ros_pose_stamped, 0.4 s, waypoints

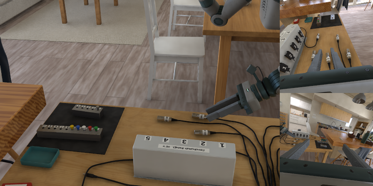R 566 -104 377, 32 95 -7, 94 -31 14, 128. L 339 598 92, 84 7 -53, 8 -100 -1, 32. Camera 372 1613 761, 18 -85 -50, -98 -19 -3
right_pose: {position: {x: 0.5663, y: -0.1042, z: 0.3767}, orientation: {x: -0.564, y: -0.467, z: -0.579, w: 0.359}}
right_gripper: {position: 0.1280}
left_pose: {position: {x: 0.3388, y: 0.5982, z: 0.0921}, orientation: {x: -0.874, y: -0.031, z: -0.484, w: 0.021}}
left_gripper: {position: 0.0318}

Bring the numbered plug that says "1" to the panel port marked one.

right_pose: {position: {x: 0.5662, y: -0.1043, z: 0.3767}, orientation: {x: -0.564, y: -0.467, z: -0.579, w: 0.359}}
left_pose: {position: {x: 0.3382, y: 0.5987, z: 0.0659}, orientation: {x: -0.875, y: -0.031, z: -0.483, w: 0.023}}
